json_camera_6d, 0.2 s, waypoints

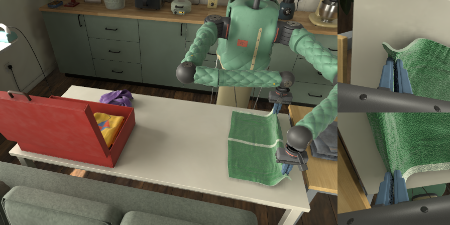R 599 -6 1394, 3 78 63, -98 -10 18, 5. L 504 255 1076, 4 78 63, -98 -10 18, 4. Base. Camera 1739, 1 -77 -64
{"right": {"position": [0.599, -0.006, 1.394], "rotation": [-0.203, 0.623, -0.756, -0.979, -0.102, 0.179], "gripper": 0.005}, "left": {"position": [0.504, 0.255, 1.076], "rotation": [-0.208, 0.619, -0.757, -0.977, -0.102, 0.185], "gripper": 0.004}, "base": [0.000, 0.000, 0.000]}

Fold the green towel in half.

{"right": {"position": [0.584, -0.020, 1.386], "rotation": [-0.203, 0.621, -0.757, -0.977, -0.074, 0.201], "gripper": 0.002}, "left": {"position": [0.488, 0.241, 1.070], "rotation": [-0.208, 0.617, -0.759, -0.976, -0.075, 0.207], "gripper": 0.001}, "base": [0.000, 0.000, 0.000]}
